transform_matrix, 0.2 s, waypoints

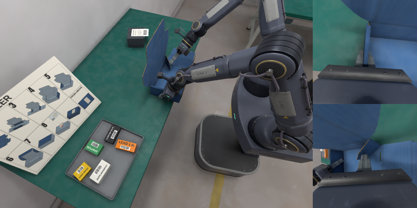R 558 -197 59, 53 48 -70, -6 -80 -60, 0. L 575 24 24, 46 -8 -88, -15 -99 0, 9. Base. Camera 504 473 711, 11 -49 -87, -98 -20 -1
right matrix: 0.844 -0.058 0.534 0.558 -0.358 -0.801 0.479 -0.197 0.400 -0.596 -0.696 0.059; gripper: 0.000
left matrix: 0.873 -0.152 0.464 0.575 -0.132 -0.988 -0.075 0.024 0.470 0.004 -0.883 0.024; gripper: 0.009
base: 0.000 0.000 0.000

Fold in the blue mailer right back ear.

right matrix: 0.808 -0.114 0.578 0.585 -0.367 -0.865 0.343 -0.182 0.461 -0.489 -0.741 0.064
left matrix: 0.873 -0.152 0.464 0.576 -0.131 -0.988 -0.077 0.024 0.470 0.006 -0.882 0.024; gripper: 0.000
